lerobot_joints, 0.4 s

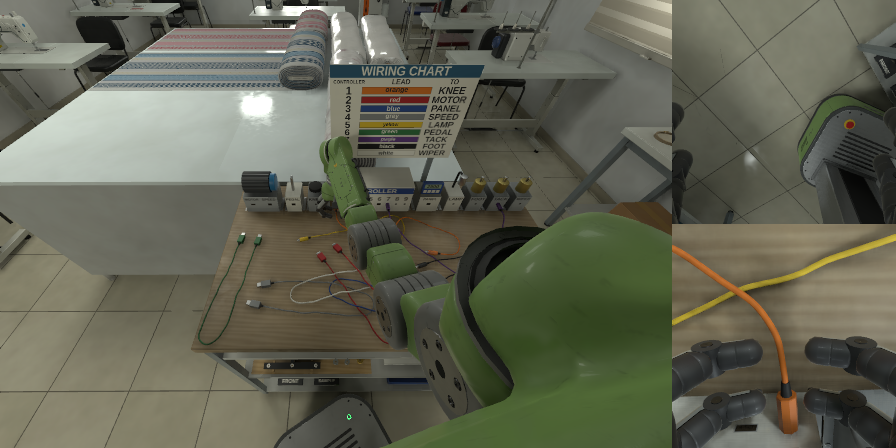R joints 15 36 25 39 136 126 61, 631 -347 33, -1 0 -100, 52 86 0, 24, tips 18 -20 130, 18 20 130, -18 20 131, -18 -20 130. L joints 54 -21 62 72 60 -149 119, 300 499 26, 0 0 -100, 38 -93 0, 126, tips 18 74 147, 18 -74 147, -18 -74 147, -18 74 147. Torso joints 716. Base. Head -30 50. Camera 101 -39 708, 56 -32 -76, -50 -87 0
{"right_j1.pos": 15.3, "right_j2.pos": 36.4, "right_j3.pos": 24.7, "right_j4.pos": 39.1, "right_j5.pos": 135.8, "right_j6.pos": 125.7, "right_j7.pos": 61.5, "right_grip.pos": 19, "right_thumb_x.pos": 18.1, "right_thumb_y.pos": -19.6, "right_thumb_z.pos": 130.4, "right_index_x.pos": 18.4, "right_index_y.pos": 20.2, "right_index_z.pos": 130.2, "right_middle_x.pos": -18.4, "right_middle_y.pos": 20.1, "right_middle_z.pos": 130.7, "right_ring_x.pos": -18.4, "right_ring_y.pos": -20.0, "right_ring_z.pos": 130.4, "left_j1.pos": 54.1, "left_j2.pos": -21.3, "left_j3.pos": 62.4, "left_j4.pos": 71.8, "left_j5.pos": 60.5, "left_j6.pos": -148.5, "left_j7.pos": 118.6, "left_grip.pos": 100, "left_thumb_x.pos": 18.4, "left_thumb_y.pos": 74.0, "left_thumb_z.pos": 146.6, "left_index_x.pos": 18.4, "left_index_y.pos": -74.1, "left_index_z.pos": 146.5, "left_middle_x.pos": -18.4, "left_middle_y.pos": -74.1, "left_middle_z.pos": 146.5, "left_ring_x.pos": -18.4, "left_ring_y.pos": 74.1, "left_ring_z.pos": 146.5, "t1.pos": 715.6, "forward.pos": 0.0, "left.pos": 0.0, "turn_left.pos": 0.0, "pan.pos": -30.0, "tilt.pos": 49.7}

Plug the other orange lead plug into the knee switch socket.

{"right_j1.pos": 15.9, "right_j2.pos": 28.4, "right_j3.pos": 35.6, "right_j4.pos": 42.2, "right_j5.pos": 129.2, "right_j6.pos": 135.8, "right_j7.pos": 51.8, "right_grip.pos": 19, "right_thumb_x.pos": 18.1, "right_thumb_y.pos": -20.1, "right_thumb_z.pos": 130.5, "right_index_x.pos": 18.4, "right_index_y.pos": 19.9, "right_index_z.pos": 130.2, "right_middle_x.pos": -18.4, "right_middle_y.pos": 20.0, "right_middle_z.pos": 130.4, "right_ring_x.pos": -18.4, "right_ring_y.pos": -20.3, "right_ring_z.pos": 130.3, "left_j1.pos": 54.2, "left_j2.pos": -21.4, "left_j3.pos": 62.5, "left_j4.pos": 71.9, "left_j5.pos": 60.5, "left_j6.pos": -148.5, "left_j7.pos": 118.6, "left_grip.pos": 100, "left_thumb_x.pos": 18.4, "left_thumb_y.pos": 74.0, "left_thumb_z.pos": 146.6, "left_index_x.pos": 18.4, "left_index_y.pos": -74.1, "left_index_z.pos": 146.5, "left_middle_x.pos": -18.4, "left_middle_y.pos": -74.1, "left_middle_z.pos": 146.5, "left_ring_x.pos": -18.4, "left_ring_y.pos": 74.1, "left_ring_z.pos": 146.5, "t1.pos": 715.6, "forward.pos": 0.1, "left.pos": 0.0, "turn_left.pos": 0.0, "pan.pos": -30.0, "tilt.pos": 49.7}
